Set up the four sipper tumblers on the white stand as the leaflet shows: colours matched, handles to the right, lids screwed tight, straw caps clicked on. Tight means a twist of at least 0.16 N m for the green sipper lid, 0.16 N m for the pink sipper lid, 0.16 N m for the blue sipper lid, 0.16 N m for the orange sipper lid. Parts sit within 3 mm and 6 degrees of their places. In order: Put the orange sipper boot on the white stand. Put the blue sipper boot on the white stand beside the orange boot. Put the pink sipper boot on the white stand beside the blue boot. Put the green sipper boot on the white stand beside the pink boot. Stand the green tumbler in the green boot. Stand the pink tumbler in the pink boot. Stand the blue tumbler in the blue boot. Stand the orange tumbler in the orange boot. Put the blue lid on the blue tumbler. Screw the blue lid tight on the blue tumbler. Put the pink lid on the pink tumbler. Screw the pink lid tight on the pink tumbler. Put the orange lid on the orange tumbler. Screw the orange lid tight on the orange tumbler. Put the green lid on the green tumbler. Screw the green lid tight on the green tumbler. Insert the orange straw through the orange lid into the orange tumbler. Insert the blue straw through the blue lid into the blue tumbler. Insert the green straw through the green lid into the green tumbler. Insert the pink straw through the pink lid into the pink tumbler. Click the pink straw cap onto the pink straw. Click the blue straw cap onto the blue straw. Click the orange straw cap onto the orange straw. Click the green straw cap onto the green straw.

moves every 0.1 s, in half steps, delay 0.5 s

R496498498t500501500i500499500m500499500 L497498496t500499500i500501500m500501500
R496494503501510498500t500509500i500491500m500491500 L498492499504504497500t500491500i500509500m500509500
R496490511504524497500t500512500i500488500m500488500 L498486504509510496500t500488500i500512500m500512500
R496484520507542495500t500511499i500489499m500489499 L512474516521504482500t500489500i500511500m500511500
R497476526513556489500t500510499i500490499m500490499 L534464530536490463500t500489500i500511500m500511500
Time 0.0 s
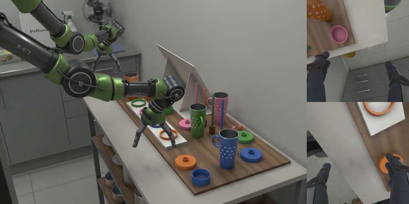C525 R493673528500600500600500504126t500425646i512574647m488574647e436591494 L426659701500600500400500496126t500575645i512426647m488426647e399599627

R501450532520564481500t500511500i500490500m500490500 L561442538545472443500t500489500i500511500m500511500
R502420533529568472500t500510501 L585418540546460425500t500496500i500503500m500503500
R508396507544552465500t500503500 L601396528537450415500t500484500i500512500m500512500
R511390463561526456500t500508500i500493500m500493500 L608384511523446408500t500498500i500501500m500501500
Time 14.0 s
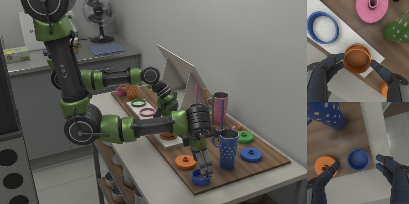C525 R534676493517599505525500403086t500448646i512550647m488550647e442619472 L508677565502600505586501449057t500536645i512462647m488462647e405618572

hold
hold
R497504500500504500500 Lt500494499i500505499m500505499
R497512500500508500500t500503500i500496500m500496500 L497498500t500499500i500501500m500501500
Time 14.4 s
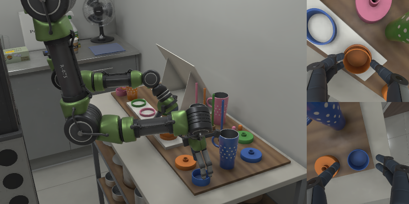C525 R534676493517599504525500403086t500448646i512550647m488550647e442619472 L508680565502600506586501449057t500536645i512462647m488462647e406618572

R496528501500514500500t500504500 Lt500502500i500498500m500498500
R496542501500516500500t500504500i500496500m500496500 Lt500503500i500497500m500497500
R496546501t500504500i500495500m500495500 Lt500504500i500496500m500496500
R497540500t500504500i500495500m500495500 Lt500509500i500493500m500493500
R497524500t500504500i500495500m500495500 Lt500510500m500493500
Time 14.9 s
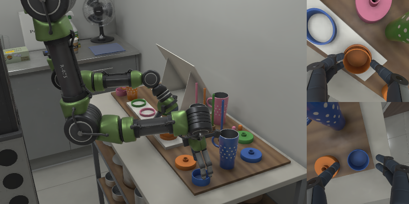C525 R534676493517599504524500403086t500448646i512550647m488550647e442619472 L508680565502600506586501449058t500537645i512461647m488462647e406618572

R498512501t500504500i500495500m500495500 Lt500507500
Rt500505500i500495500m500495500 Li500498500
Rt500505500i500495500m500495500
Rt500505500i500495500m500495500
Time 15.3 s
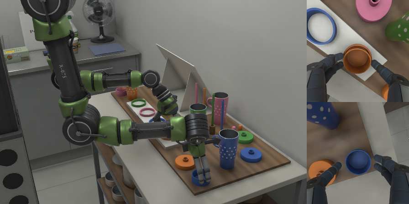C525 R533683493516599503516500401075t500453646i512545647m488545647e441620472 L508680565502600506586501449065t500541645i512458647m488458647e405618572

Rt500505500i500495500m500495500
Rt500501500i500499500m500499500
Rt500505499i500497499m500497499
Rt500509499i500494499m500493499
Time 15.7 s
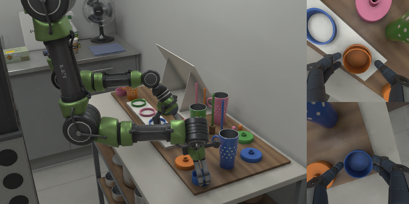C525 R534685493517599503516500401064t500458646i512539647m488539647e441620472 L508680565502600506586501449079t500549645i512453647m488453647e405618572

Rt500512498i500491499m500491499
Rm500491499
Rt500512498i500490499m500490499
R497496500
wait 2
R496498501
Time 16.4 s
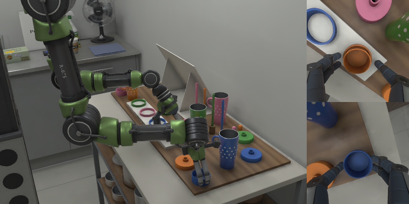C525 R534685493517599503516500401058t500461645i512537647m488537647e441620472 L508680565502600506586501449079t500549645i512453647m488453647e405618572

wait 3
R497482503 L498480501
R496464511 L497458503
R487446544499490498500 L498418504500496503500
R475436580500480497500 L495384509499494506500t500503500i500496500m500496500
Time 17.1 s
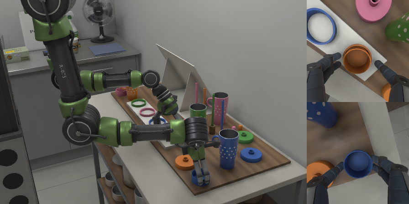C525 R533685493517599503516500401058t500462645i512536647m488537647e441620472 L508680565502600506586501449079t500549645i512453647m488453647e405618572

R465436614502466496500 L493360529499488508500
R456442635502458496500 L486354555499484508500
R449452646503452495500 L479368587499482511500i500499500m500499500
R444460649503448495500 L470388615497480513500
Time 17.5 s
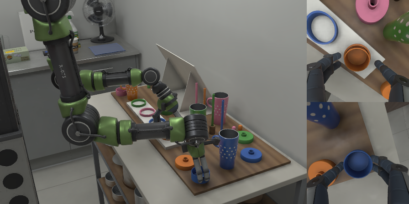C525 R533682494517599503516500401058t500462645i512536647m488537647e440620472 L508676565502600506586501449079t500549645i512453647m488453647e405618572

R440468650505446496500 L460414637497478513500
R438474652503448497500 L454434649496476511500
R437480653502452499500 L448450657496476508500
R436486651501456502500 L445462659495476507500
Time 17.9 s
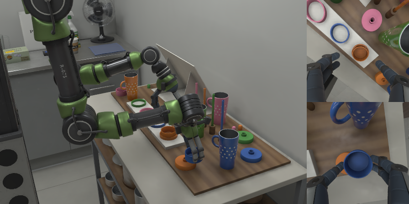C525 R528672513518598506534500406058t500462645i512536647m488537647e439620473 L507654570498600505589504455085t500552645i512449647m488449647e408618573

R434492653501460502500 L440470660495476504500
R434498653500464503500 L436478659496476501500
R433506651500468503500 L432484657497476500500
R433514648498474504500 L428490655500476497500
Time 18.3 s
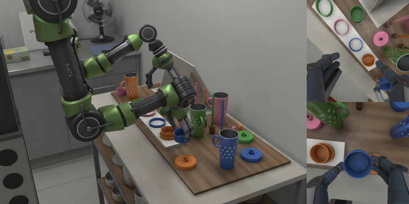C525 R518667538518598513560499420058t500462645i512536647m488537647e442619476 L501640592492600502594509466086t500552645i512449647m488449647e411617578

R435524641498478504500 L424494653501476494500
R441534629497482505500 L421500650502478493500
R455538597498486504500 L416506647504478492500
R471536563 L412514642505480493500
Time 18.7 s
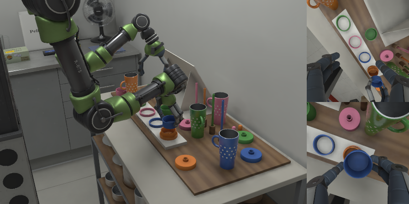C525 R508666563514598516577499436058t500462645i512536647m488537647e448618485 L491635619490599497597509479086t500552645i512449647m488449647e412616585

R486526530500496500500 L408526637506480492500
R492512509 L406536632508482494500
L406554622508486494500
L407572613507490496500
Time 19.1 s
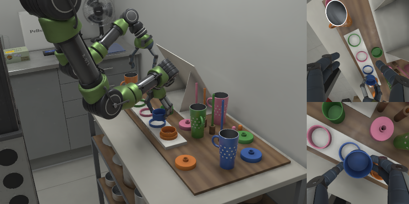C525 R498670586510598515584500446058t500462645i512536647m488537647e453614498 L479635645494600496600506492086t500552645i512449647m488449647e409615593

L413596595
L423616579
L439628555
L457628536
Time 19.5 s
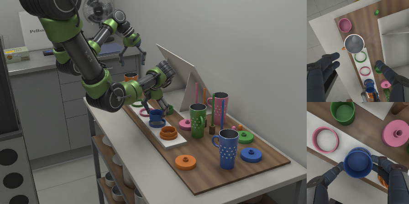C525 R495674592509599514586500448058t500462645i512536647m488537647e455611505 L465640669499600498600501504086t500552645i512449647m488449647e405614600

L474610516
L487586506
L494552499
hold
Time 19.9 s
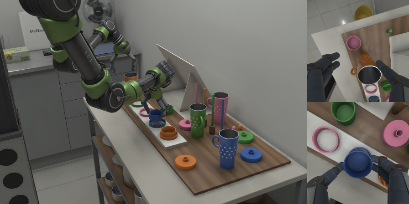C525 R495674592509599515586500448058t500462645i512536647m488537647e455611504 L451656685500600499600500507086t500552645i512449647m488449647e401613604

hold
L499500496
hold
hold
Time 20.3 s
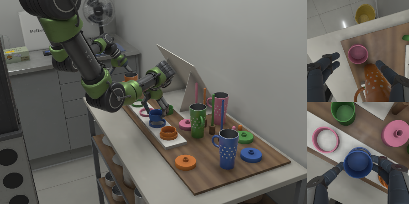C525 R495674592509599515586500448058t500462645i512536647m488537647e455611504 L446674689500600500600500507086t500552645i512449647m488449647e399613606

hold
hold
R502500496 L501496494
hold
R501498494
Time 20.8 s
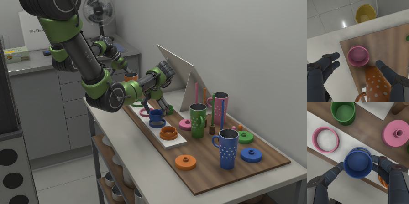C525 R495674592509599515586500448058t500462645i512536647m488537647e455611504 L446676689500600500600500507086t500552645i512449647m488449647e399613606

R499498496
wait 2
R501506494
R502516493
R502524493
